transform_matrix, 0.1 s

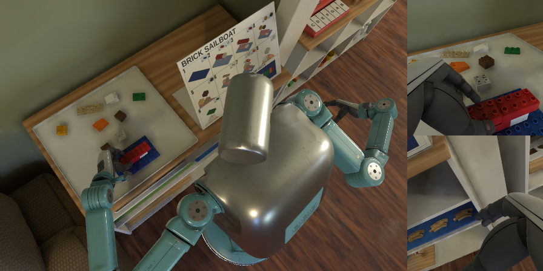R 78 -421 738, 26 79 -55, 76 -52 -40, 96, tips 15 -12 123, 21 106 124, 4 106 125. L 451 281 841, -5 -57 -82, -100 8 0, 20, tips 15 -22 124, 15 -69 125, 7 -45 63. Base. Camera 99 328 1823, 22 -29 -93, -69 -72 6
right matrix: 0.602 0.755 0.258 0.078 0.313 -0.521 0.794 -0.421 0.734 -0.398 -0.550 0.738; gripper: 0.096; thumb: 0.015 -0.012 0.123; index: 0.021 0.106 0.124; middle: 0.004 0.106 0.125
left matrix: -0.066 -0.997 -0.046 0.451 -0.821 0.080 -0.566 0.281 0.567 0.000 -0.823 0.841; gripper: 0.020; thumb: 0.015 -0.022 0.124; index: 0.015 -0.069 0.125; middle: 0.007 -0.045 0.063
base: 0.000 0.000 0.000

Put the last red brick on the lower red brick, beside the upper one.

left matrix: -0.066 -0.997 -0.046 0.441 -0.821 0.080 -0.566 0.285 0.568 0.000 -0.823 0.851; gripper: 0.023; thumb: 0.015 -0.020 0.124; index: 0.015 -0.072 0.125; middle: 0.007 -0.044 0.065
